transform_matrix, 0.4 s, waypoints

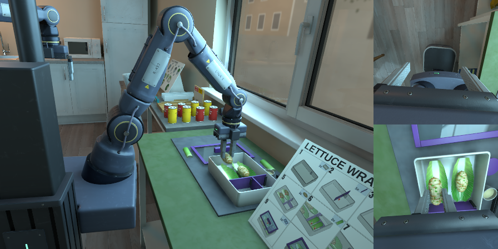R 95 -572 111, 0 0 -100, 13 -99 0, 26. L 367 82 344, 0 0 -100, 0 -100 0, 110. Base. Camera -677 -254 530, 92 -18 -35, -18 -98 5
right matrix: 0.991 0.133 0.000 0.095 0.133 -0.991 0.003 -0.572 0.000 -0.003 -1.000 0.111; gripper: 0.026
left matrix: 1.000 0.000 -0.002 0.367 0.000 -1.000 0.001 0.082 -0.002 -0.001 -1.000 0.344; gripper: 0.110
base: 0.000 0.000 0.000

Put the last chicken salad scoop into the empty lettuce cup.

right matrix: 0.991 0.131 -0.004 0.087 0.131 -0.991 0.002 -0.575 -0.004 -0.002 -1.000 0.105; gripper: 0.025
left matrix: 1.000 0.000 -0.001 0.368 0.000 -1.000 0.000 0.082 -0.001 0.000 -1.000 0.344
